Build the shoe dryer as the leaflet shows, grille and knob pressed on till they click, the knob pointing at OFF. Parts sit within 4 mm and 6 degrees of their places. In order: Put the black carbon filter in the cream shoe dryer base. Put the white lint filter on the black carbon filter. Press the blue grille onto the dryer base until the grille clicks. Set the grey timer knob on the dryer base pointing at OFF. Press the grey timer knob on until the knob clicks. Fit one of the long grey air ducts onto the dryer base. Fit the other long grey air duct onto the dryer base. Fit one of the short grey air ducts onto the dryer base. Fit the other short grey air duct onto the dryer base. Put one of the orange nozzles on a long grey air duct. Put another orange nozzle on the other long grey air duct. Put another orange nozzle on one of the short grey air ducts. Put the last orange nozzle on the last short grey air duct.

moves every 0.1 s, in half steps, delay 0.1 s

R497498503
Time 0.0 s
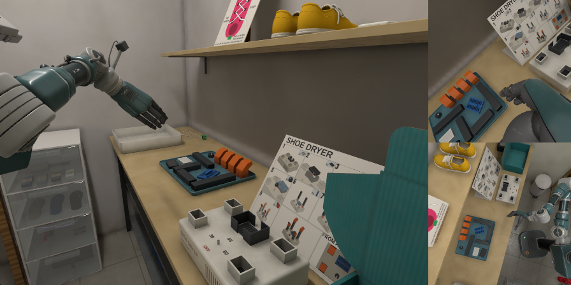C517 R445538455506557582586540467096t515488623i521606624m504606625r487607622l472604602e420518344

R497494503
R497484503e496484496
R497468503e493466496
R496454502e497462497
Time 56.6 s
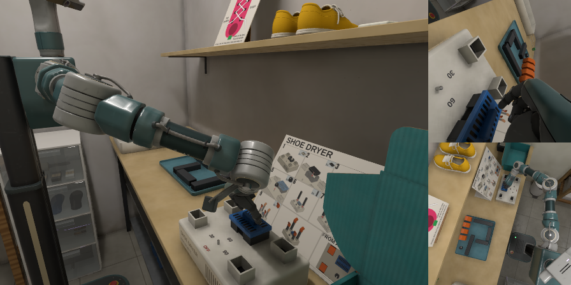C517 R518590390539589522452499588037t515511625i515582626m507544573r490541564l478540558e439517368

R496496502
Rr500499501l501499501
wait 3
R494496500
hold
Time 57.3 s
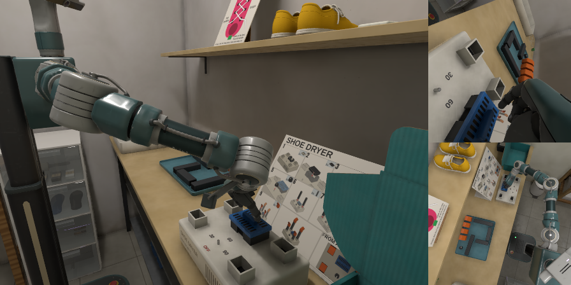C517 R518589390539589523452499588037t515511625i515582626m506544574r490540566l479539560e438517367

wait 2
Ri500501500
Rt500497500i501505500m499500505
Rt500489501i503512501m499506525
Rt500482500i506519500m498530545
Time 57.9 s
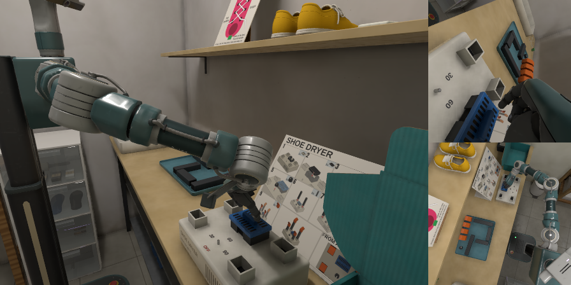C517 R518589390539589523452499588038t515511625i515583626m506543575r490540566l479539560e438517367

Rt500480498i504517498m502553543
Ri502507498m505555526
Rm500535506
Rm499517500
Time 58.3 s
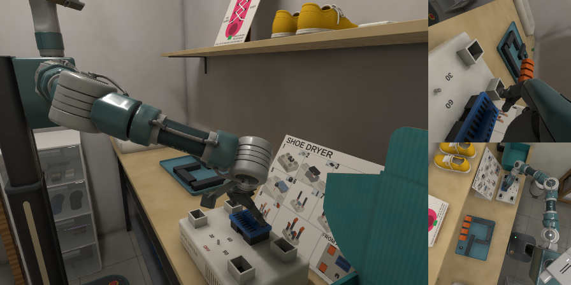C517 R518589390539589523452499588090t515490624i521602625m507589625r490540566l479539560e438517367

hold
Rm499504500
R496498504t500507501i501500500m500497500
R492492526t500513502i501495500m500491500
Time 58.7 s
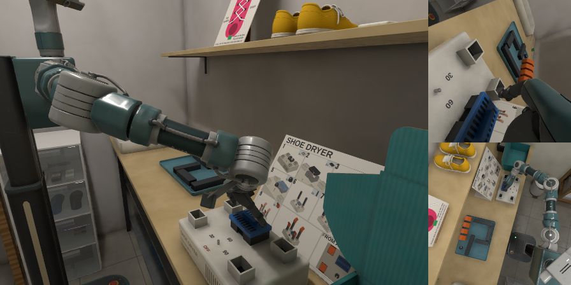C517 R518589390539589523452499588096t515488623i523602626m506606625r490540566l479539560e438517367

R487484554500502500500t500516501i501491500m500488500
R482480582t500513500i500494499m500488500
R477482600499504499500t500510500i500497498m500488500
R474488608t500511500i500495499m500488500
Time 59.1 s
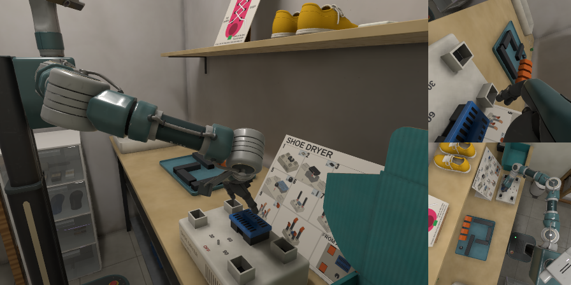C517 R516587400539590522453499588074t515504625i524592627m506594625r490540566l479539560e435515365

R474494611500504500500t500507500i500490500m500488500
R474502608500506500500t500505500i500489500m500489500
R477506608500506500500t500503500i500490500m500495500
R477508608500504500500i500496500m500497500
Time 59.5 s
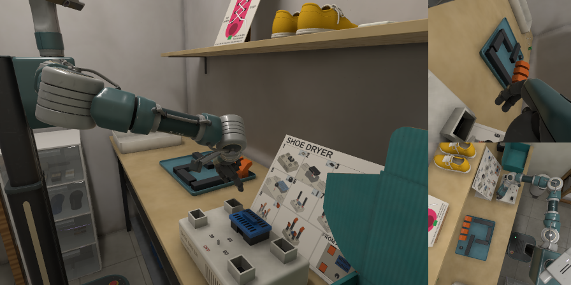C517 R511586423540590519456500590053t515514625i524583626m506579625r490540566l479539560e434515364

R476512610501504501500t500503500i500495500e533508520
R477512608501504501500t500503500m500497500e536506526
R480512608500504500500t501518496i499490498m500490497r500500498l500501498
R479514609500504500500t500503500i500498500m500499500r499500500l500501500
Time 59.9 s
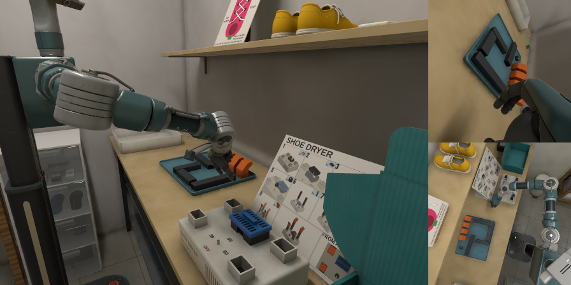C517 R507588446540590518459499591045t515517625i524576626m506576625r490540566l479539560e440516369

R479512609501506501500t500497500i500502500m500503500
R480510608r500500501l500500501
R482510609500504500500e552506558
R482512609500504500500e553502564
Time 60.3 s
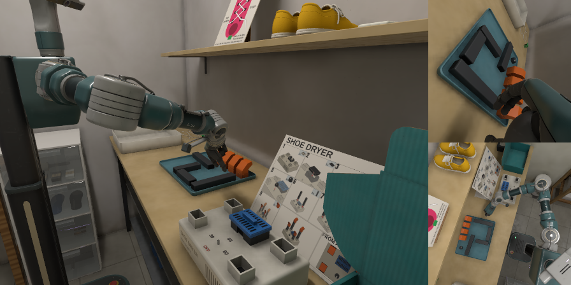C517 R503591469539590517462499593041t515519624i523575625m506575625r490540566l479540560e450519378

R480510611500506500500e553502572
R482510609501506501500e550504578
R482508609
R482508609500504500500
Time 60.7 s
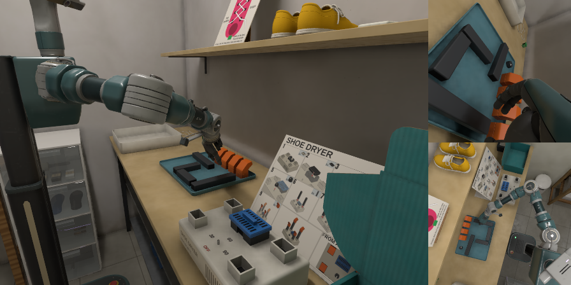C517 R499594493539591515466499594044t515518624i523576625m506576625r490540566l479539560e462520394

R482510609500506500500
R480510611503506500500
R480512608501506501500
R483512608500506500500e518516600
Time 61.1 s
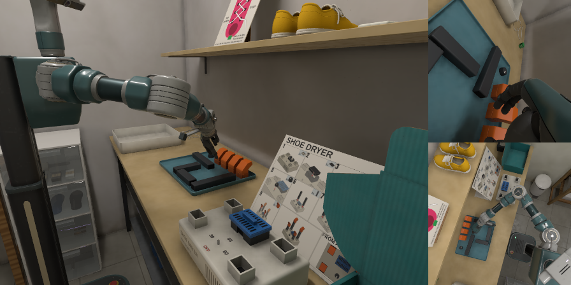C517 R496596516540591514469499595044t515518624i523576625m506576625r490540566l479539560e470522413

R484512609500506500500
R483514608500506500500
R483516608500506500500
R486518608500506497500
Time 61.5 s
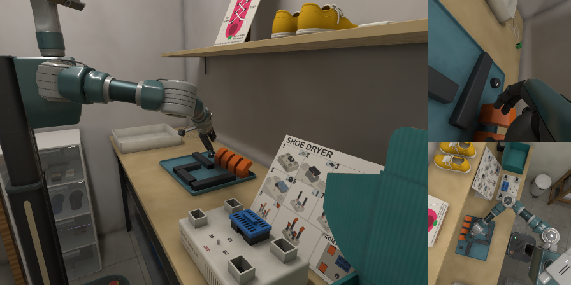C517 R493600540539591512473499596044t515518624i523576625m506576625r490540566l479539560e472526435

R487520606500506497500
R491524605500506500500e470522613
R494524602500506500500
R497522588501506499500
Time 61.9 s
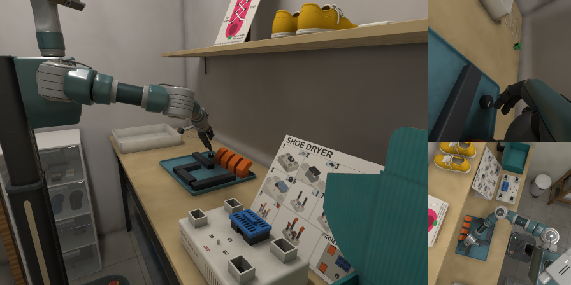C517 R491604563540591509477500597044t515518624i523576625m506576625r490540566l479539560e468531459

R497518567
R499508535500502500500
R499502510
hold
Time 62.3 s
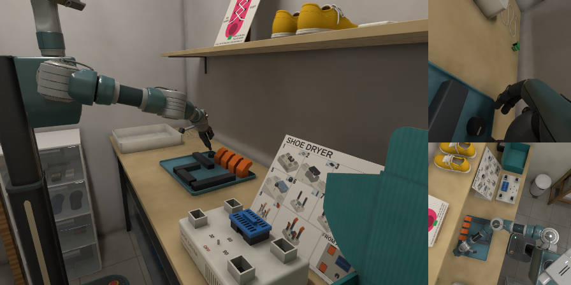C517 R491608578540591508480500598044t515518624i523576625m506576625r490540566l479539560e460536475

hold
hold
hold
R499500499
R500500497
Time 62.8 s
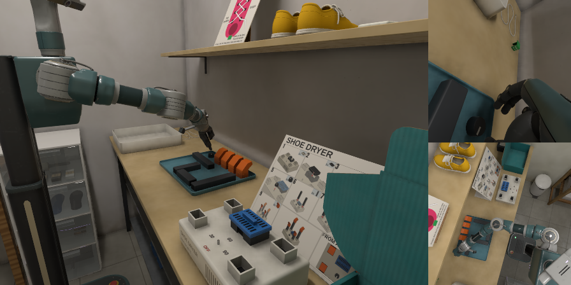C517 R491608578540591508480500598044t515518624i523576625m506576625r490540566l479539560e460536475

hold
hold
hold
R499516499
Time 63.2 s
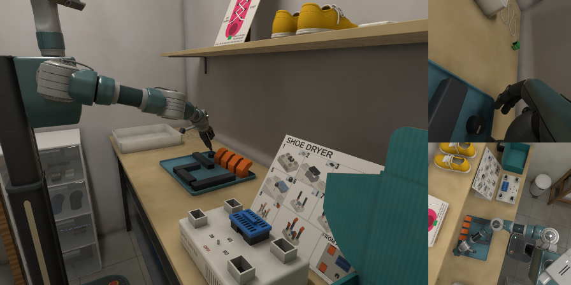C517 R492608578540591508480500598044t515518624i523576625m506576625r490540566l479539560e460536475

R503532497499498499500
R501538496499496499500
R499532499
R496528499
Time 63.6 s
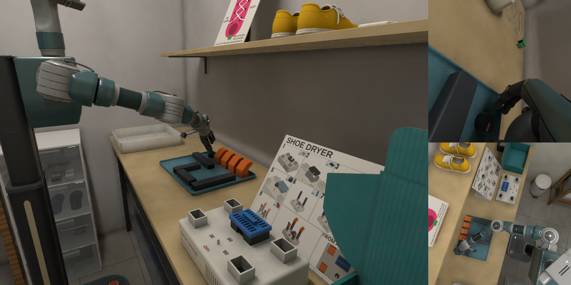C517 R493615577540591508479500598044t515518624i523576625m506576625r490540566l479539560e458540476

R496522499
R496514499
hold
hold
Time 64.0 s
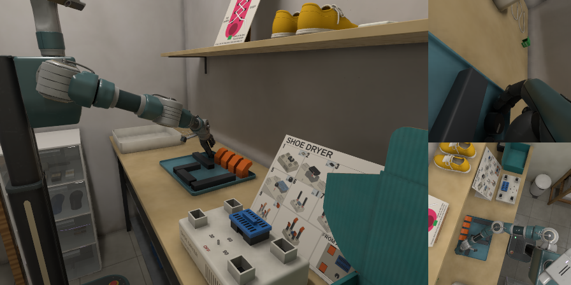C517 R492619577541591509479500598043t515518624i523576625m506576625r490540566l479539560e456543477

Rt500503500i500498500m500498500
Rt500509500i500492500m500493500
Rt500502500i500498500m500498500
Rt501514498i500493499m500495499r500500499l500500499
Rt503531489i499485496m500486495r500500497l500500497
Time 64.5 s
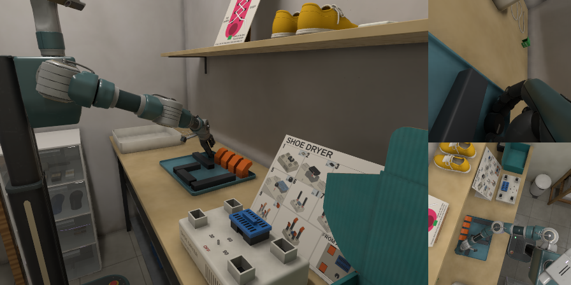C517 R492619577541591509479500598034t515523624i523571625m506572625r490540566l479539560e456543477

Rt506546478i498476492m499477491
Rt505541478i498477492m499477490r500500497l501500497
Rt503534484i498480493m499479492r500500497l501501498
R499496499t502531486i497482494m500481493r500500497l501501498
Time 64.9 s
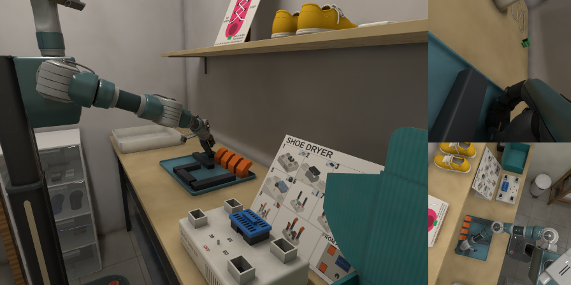C517 R492619577541591509479500598022t516532623i524567624m505569624r490540563l479539556e456543477

R499480499m501482493r500500497l500500498
R497458500t502530487i497484495m501484494r500500497l500500498e517470494
R494436500t502528488i498485495m501485494l500500498
R496426499t502527489i499486496m500485495r500501497l500501498
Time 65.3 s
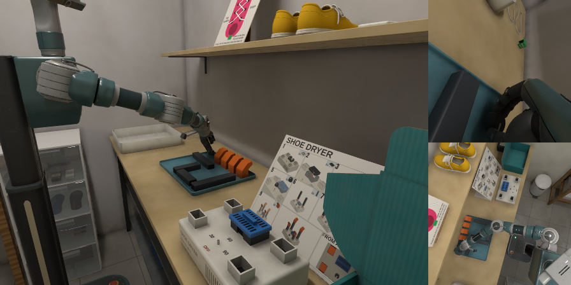C517 R493613577541591509479500598022t516531623i523567624m506569624r490540559l479540554e458540476

R496432499t502526489l500501498
R497448500t502526490i499487496m499486495
R496470502t502525490r499501499l500501499
Rt501524491i498488497
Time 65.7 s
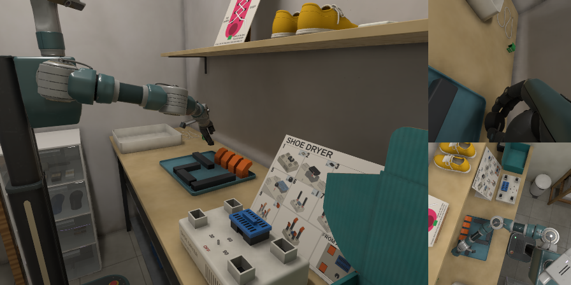C517 R493600577541591509479500598023t516530623i524567625m506569625r491541557l478541551e462532473

Rt501523491m500486495r499502499
hold
R497500494
R496496472500506500500
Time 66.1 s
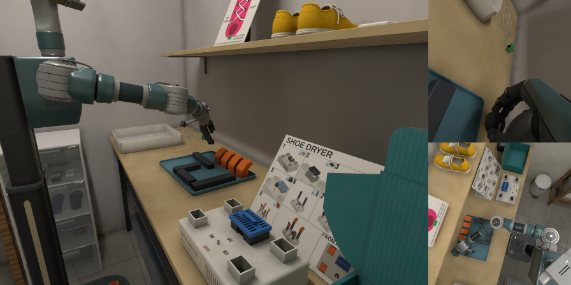C517 R493600577541591508479500598023t516530623i524567625m506569625r490543556l478542551e462531473

R499492443501512499500
R499490417501516499500e535478423
R500490401501518499500
R499492394500520500500t502522492m500487495
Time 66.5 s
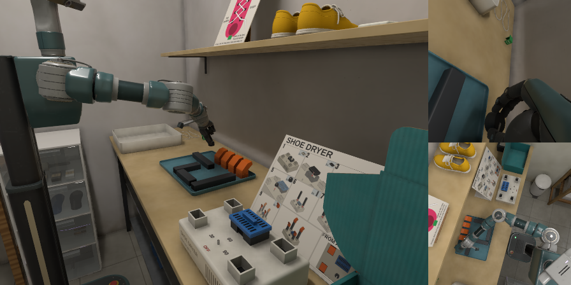C517 R493599563542591505488500599023t516530623i524567625m506569625r490543556l478542551e468528462

R499494394500520500500
R499494394499520499500
R497494395499520499500i498489497
R497494395500520500500e498500407
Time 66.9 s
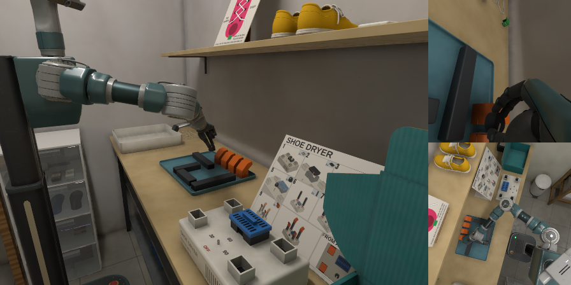C517 R493597540543590499503499600023t516530623i524567625m506569625r490543556l478542551e472528440

R499496397500520500500t502524491e493494408
R497496395500520500500t502525491i499488496m500486495
R497496395500518500500t502525490i499487496
R497496395500518500500
